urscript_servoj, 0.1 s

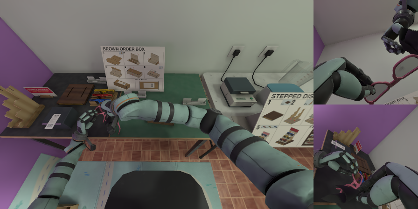R joints 68 7 -60 100 50 -77 64, 401 212 921, 9 25 -96, 57 78 26, 0, tips 11 31 105, 18 40 105, 4 40 105. L joints -4 26 1 87 -22 71 26, 436 308 873, 83 -56 2, -5 -11 -99, 0, tips 14 -34 104, 18 -44 106, 4 -45 105. Torso joints 220. Base. Head 0 45. Camera 151 1 1340, 59 0 -81, 0 -100 0
servoj([1.1821, 0.1268, -1.0552, 1.7392, 0.8700, -1.3485, 1.1228]) # right
rq_move(255) # right
set_thumb([0.011, 0.031, 0.105]) # right
set_index([0.018, 0.040, 0.105]) # right
set_middle([0.004, 0.040, 0.105]) # right
servoj([-0.0642, 0.4596, 0.0222, 1.5180, -0.3809, 1.2456, 0.4455]) # left
rq_move(255) # left
set_thumb([0.014, -0.034, 0.104]) # left
set_index([0.018, -0.044, 0.106]) # left
set_middle([0.004, -0.045, 0.105]) # left
set_torso([0.220])
set_base([0.000, 0.000, 0.0000])
set_head([0.0014, 0.7859])

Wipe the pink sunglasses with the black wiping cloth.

servoj([1.1559, 0.2090, -1.0296, 1.9356, 0.9376, -1.4894, 1.2096]) # right
set_thumb([0.014, 0.042, 0.101]) # right
set_index([0.017, 0.032, 0.102]) # right
set_middle([0.004, 0.037, 0.104]) # right
servoj([-0.0640, 0.4590, 0.0217, 1.5170, -0.3809, 1.2454, 0.4453]) # left
rq_move(253) # left
set_thumb([0.019, -0.061, 0.090]) # left
set_index([0.016, -0.025, 0.096]) # left
set_middle([0.004, -0.036, 0.101]) # left
set_base([0.000, 0.000, -0.0002])
